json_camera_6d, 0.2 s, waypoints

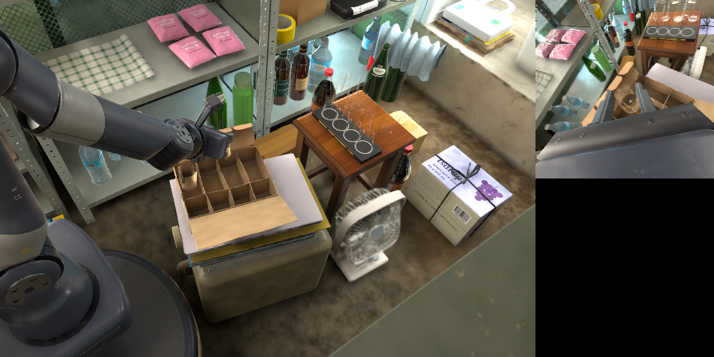R -106 -96 910, 29 -18 94, 91 35 -21, 39. Base. Camera 1298, 5 -60 -80
{"arm": {"position": [-0.106, -0.096, 0.910], "rotation": [0.291, -0.919, -0.264, 0.913, 0.350, -0.210], "gripper": 0.039}, "base": [0.000, 0.000, 0.000]}

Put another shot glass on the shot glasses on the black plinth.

{"arm": {"position": [-0.055, -0.124, 0.910], "rotation": [0.301, -0.917, -0.263, 0.909, 0.360, -0.213], "gripper": 0.033}, "base": [0.000, 0.000, 0.000]}
